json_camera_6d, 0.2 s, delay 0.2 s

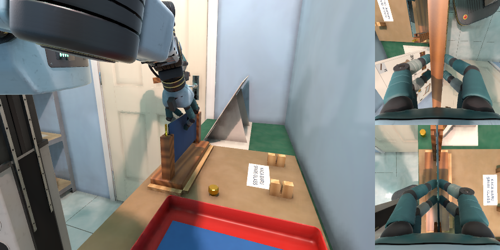R -7 -10 610, 19 69 69, 94 7 -33, 0, tips 18 -5 130, 19 7 131, -19 7 130, -19 -6 130. L -49 -185 748, 17 96 23, -93 8 36, 17, tips 19 16 131, 19 -17 131, -19 -17 131, -19 16 130. Base. Camera 328, -1 -96 -29
{"right": {"position": [-0.007, -0.010, 0.610], "rotation": [0.278, -0.716, 0.640, 0.941, 0.071, -0.330], "gripper": 0.000, "thumb": [0.018, -0.005, 0.130], "index": [0.019, 0.007, 0.131], "middle": [-0.019, 0.007, 0.130], "ring": [-0.019, -0.006, 0.130]}, "left": {"position": [-0.049, -0.185, 0.748], "rotation": [-0.326, 0.276, -0.904, -0.930, 0.075, 0.359], "gripper": 0.017, "thumb": [0.019, 0.016, 0.131], "index": [0.019, -0.017, 0.131], "middle": [-0.019, -0.017, 0.131], "ring": [-0.019, 0.016, 0.130]}, "base": [0.000, 0.000, 0.000]}

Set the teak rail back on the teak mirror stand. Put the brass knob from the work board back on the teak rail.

{"right": {"position": [-0.007, 0.009, 0.615], "rotation": [0.277, -0.717, 0.639, 0.942, 0.069, -0.330], "gripper": 0.000, "thumb": [0.018, 0.021, 0.114], "index": [0.019, -0.032, 0.097], "middle": [-0.019, -0.031, 0.099], "ring": [-0.019, 0.032, 0.098]}, "left": {"position": [-0.049, -0.185, 0.748], "rotation": [-0.326, 0.275, -0.904, -0.930, 0.076, 0.359], "gripper": 0.002, "thumb": [0.019, -0.007, 0.121], "index": [0.018, 0.020, 0.108], "middle": [-0.018, 0.020, 0.109], "ring": [-0.020, -0.021, 0.103]}, "base": [0.000, 0.000, 0.000]}
